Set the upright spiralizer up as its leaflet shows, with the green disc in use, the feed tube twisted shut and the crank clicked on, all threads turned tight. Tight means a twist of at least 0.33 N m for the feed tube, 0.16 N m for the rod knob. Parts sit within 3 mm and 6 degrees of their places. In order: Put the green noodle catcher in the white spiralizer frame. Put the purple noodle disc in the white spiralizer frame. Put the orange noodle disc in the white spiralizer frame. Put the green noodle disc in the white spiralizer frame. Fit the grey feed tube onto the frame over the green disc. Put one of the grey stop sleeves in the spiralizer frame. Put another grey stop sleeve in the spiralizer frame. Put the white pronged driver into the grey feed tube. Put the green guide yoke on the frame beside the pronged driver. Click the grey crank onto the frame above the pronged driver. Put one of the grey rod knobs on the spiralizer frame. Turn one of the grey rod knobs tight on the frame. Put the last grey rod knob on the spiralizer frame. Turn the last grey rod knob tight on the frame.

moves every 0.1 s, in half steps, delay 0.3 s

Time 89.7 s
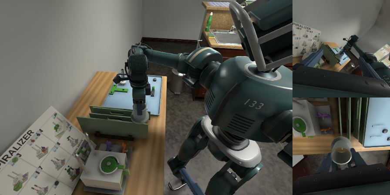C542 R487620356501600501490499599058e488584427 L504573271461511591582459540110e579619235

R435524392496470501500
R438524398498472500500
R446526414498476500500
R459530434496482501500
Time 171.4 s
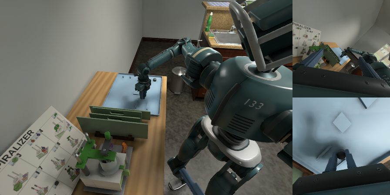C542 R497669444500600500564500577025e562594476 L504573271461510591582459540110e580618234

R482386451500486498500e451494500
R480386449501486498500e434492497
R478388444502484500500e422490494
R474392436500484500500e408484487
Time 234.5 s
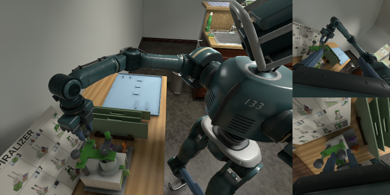C542 R445618331500600500514500599034e483574394 L504573271461511591582459540110e580618234

R500500500500484500500
R500500500500538500500e500492500
R500500500500582500500
R500500500500606500500
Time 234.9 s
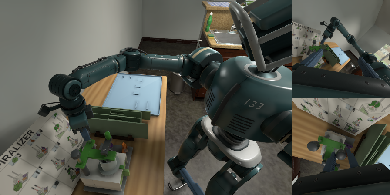C542 R445618330500600500454500589027e483575393 L504573271461511591582459540110e580618234

R500500500501614498500
R500500500501616498490e502494500
R500500500502616500500
R500500500502616500500
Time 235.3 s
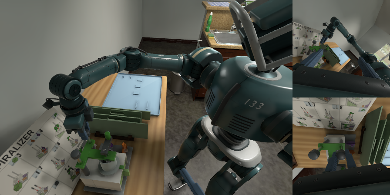C542 R445618330499600500524500597026e483575393 L504573271461510591582459540110e580618234

R500500500501616498500
R500500500501618498500e501494498
R500500500501618498500
R500500500501616498500
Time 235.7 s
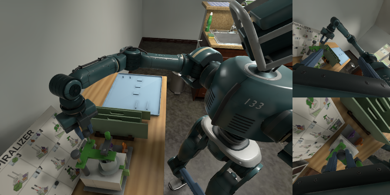C542 R445618330499600500583501555026e483574394 L504573271461511591582459540110e580618234

R500500500501616498500
R500500500500616498500e499494496
R500500500500616498500
R500500500500616498500
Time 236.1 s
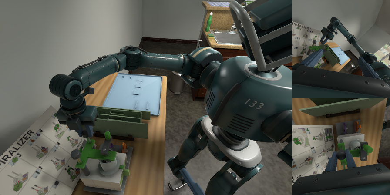C542 R445618331499600501596501473026e484574393 L504573271461511591582459540110e580618234

R500500500500618498500e500498498
R500500500500618498500
R500500500500616498500
R500500500500614498500e503494503
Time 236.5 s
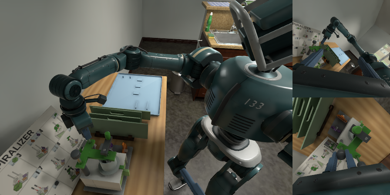C542 R445618331499600501543502410026e484573393 L504573271461510591582459540110e580618234

R500500500500604498500
R500500500500592498500
R500500500500578498500
R500500500500566500500
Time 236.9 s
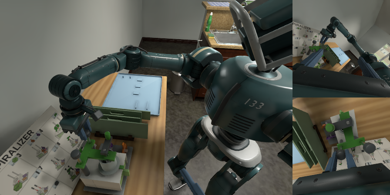C542 R445618330500600501454501411026e484572393 L504573271461510591582459540110e580618234

R498500500500558500490
R500500500500550500490e500494500
R500500500500532500490
hold
